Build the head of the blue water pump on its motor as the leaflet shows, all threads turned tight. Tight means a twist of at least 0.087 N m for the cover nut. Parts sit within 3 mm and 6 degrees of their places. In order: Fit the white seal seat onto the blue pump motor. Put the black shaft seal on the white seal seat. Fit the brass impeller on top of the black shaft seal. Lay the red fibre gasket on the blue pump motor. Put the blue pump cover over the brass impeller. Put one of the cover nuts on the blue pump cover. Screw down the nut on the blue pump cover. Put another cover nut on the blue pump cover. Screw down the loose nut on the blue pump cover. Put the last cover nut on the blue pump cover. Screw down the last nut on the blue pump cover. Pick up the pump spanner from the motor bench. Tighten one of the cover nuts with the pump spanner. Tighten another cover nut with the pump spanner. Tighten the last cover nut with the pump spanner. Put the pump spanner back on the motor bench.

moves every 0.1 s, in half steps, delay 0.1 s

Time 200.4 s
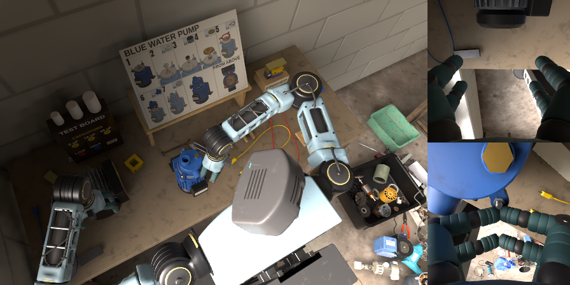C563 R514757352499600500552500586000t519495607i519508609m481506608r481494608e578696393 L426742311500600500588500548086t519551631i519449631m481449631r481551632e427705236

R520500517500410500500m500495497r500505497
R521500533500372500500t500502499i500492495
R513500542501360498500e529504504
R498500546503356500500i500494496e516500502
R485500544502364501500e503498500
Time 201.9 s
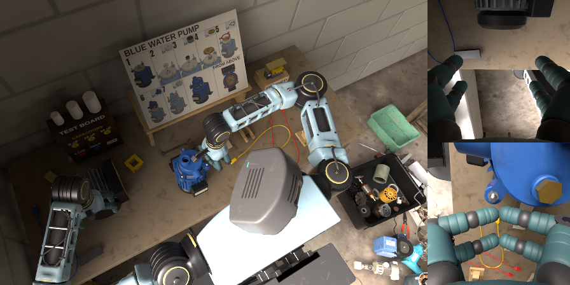C563 R513755363500600500435500576000t519492608i519508609m481508609r481492609e583697394 L425743311500600500588500548086t519551631i519449631m481449631r481551632e427704236

R519476542500428500500r500489500
R519492552502402501500
R520500557503392500500
R520504557503390500500r500499500e530504500
R518504556501390498500i500499500m500500501r500501500e530502500
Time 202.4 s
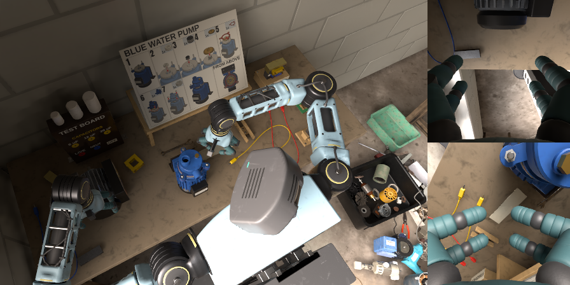C563 R517752372499600500404499527024t519480609i519520609m481520609r481480609e590697394 L425743311500600500588500548086t519551631i519449631m481449631r481551632e427704236

R517506555500390500500i500499500r500501500e526506499
R517508555500388500500m500499500e526508499
R513514552502388501500e518508499
R511522548503388500500
R505528544503390500500
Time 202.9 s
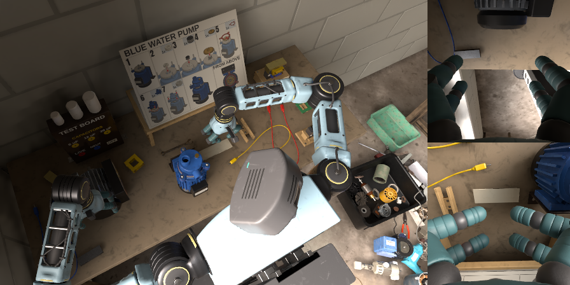C563 R520754385499600500416499446023t519480609i519519609m481520609r481481609e596698394 L425743311500600500588500548086t519551631i519449631m481449631r481551632e427705236

R500536540503390500500
R495544536502390501500
R492550534502388501500e489516502
R491558533502388501500
R489570532503392500500
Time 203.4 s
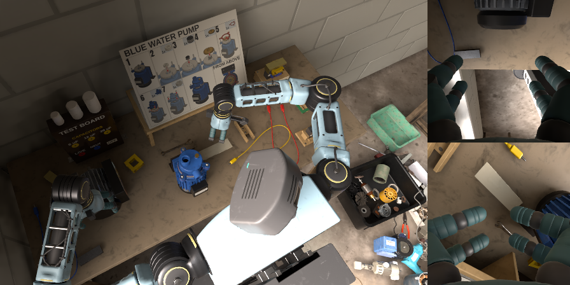C563 R519763393500600500484500401023t519480609i519519609m481519609r481481609e596703394 L425743311500600500588500548086t519551631i519449631m481449631r481551632e427705236

R487590525504408501500
R484608518506428502500
R479620512509450504500
R472618511511468506500e460548493
R457594518511482506500e447540491
